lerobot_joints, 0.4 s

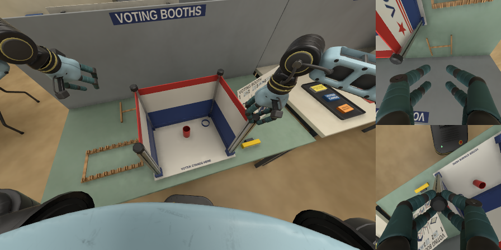R joints 109 60 -101 118 -79 91 157, 417 -222 366, 0 0 -100, 18 98 0, 9, tips 19 -12 130, 19 13 130, -19 13 130, -19 -11 130. L joints 72 88 -55 119 78 -80 -46, 486 399 432, 52 8 -85, -23 97 -5, 28, tips 18 22 131, 19 -22 132, -19 -22 131, -19 22 131. Torso joints 762. Base. Camera 124 5 730, 55 4 -83, 7 -100 0
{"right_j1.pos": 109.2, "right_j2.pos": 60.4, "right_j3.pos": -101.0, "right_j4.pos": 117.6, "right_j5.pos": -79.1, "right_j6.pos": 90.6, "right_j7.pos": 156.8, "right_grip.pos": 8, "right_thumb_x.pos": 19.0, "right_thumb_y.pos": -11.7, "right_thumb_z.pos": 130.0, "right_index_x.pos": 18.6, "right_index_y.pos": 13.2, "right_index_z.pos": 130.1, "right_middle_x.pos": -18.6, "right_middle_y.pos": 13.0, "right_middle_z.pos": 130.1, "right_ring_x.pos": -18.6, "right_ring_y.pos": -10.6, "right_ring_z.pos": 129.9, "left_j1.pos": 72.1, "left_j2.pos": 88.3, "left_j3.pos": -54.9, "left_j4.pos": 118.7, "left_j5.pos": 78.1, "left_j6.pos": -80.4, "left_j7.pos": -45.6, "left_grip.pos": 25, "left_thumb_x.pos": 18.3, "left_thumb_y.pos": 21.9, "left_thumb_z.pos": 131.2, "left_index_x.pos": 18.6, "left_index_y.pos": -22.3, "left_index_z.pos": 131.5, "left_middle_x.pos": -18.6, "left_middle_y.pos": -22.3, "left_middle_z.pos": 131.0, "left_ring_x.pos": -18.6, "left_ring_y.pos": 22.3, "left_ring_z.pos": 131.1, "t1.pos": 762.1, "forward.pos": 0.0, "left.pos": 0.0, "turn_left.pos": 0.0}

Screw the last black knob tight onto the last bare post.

{"right_j1.pos": 110.5, "right_j2.pos": 60.3, "right_j3.pos": -102.2, "right_j4.pos": 117.4, "right_j5.pos": -78.5, "right_j6.pos": 90.3, "right_j7.pos": 146.0, "right_grip.pos": 17, "right_thumb_x.pos": 19.1, "right_thumb_y.pos": -17.4, "right_thumb_z.pos": 130.4, "right_index_x.pos": 18.6, "right_index_y.pos": 17.8, "right_index_z.pos": 130.5, "right_middle_x.pos": -18.6, "right_middle_y.pos": 18.8, "right_middle_z.pos": 130.6, "right_ring_x.pos": -18.6, "right_ring_y.pos": -15.3, "right_ring_z.pos": 130.3, "left_j1.pos": 72.2, "left_j2.pos": 88.3, "left_j3.pos": -54.8, "left_j4.pos": 118.7, "left_j5.pos": 78.1, "left_j6.pos": -80.6, "left_j7.pos": -45.6, "left_grip.pos": 25, "left_thumb_x.pos": 18.4, "left_thumb_y.pos": 22.7, "left_thumb_z.pos": 131.3, "left_index_x.pos": 18.6, "left_index_y.pos": -22.3, "left_index_z.pos": 131.6, "left_middle_x.pos": -18.6, "left_middle_y.pos": -22.2, "left_middle_z.pos": 131.0, "left_ring_x.pos": -18.6, "left_ring_y.pos": 22.7, "left_ring_z.pos": 131.1, "t1.pos": 761.2, "forward.pos": 0.0, "left.pos": 0.0, "turn_left.pos": 0.0}
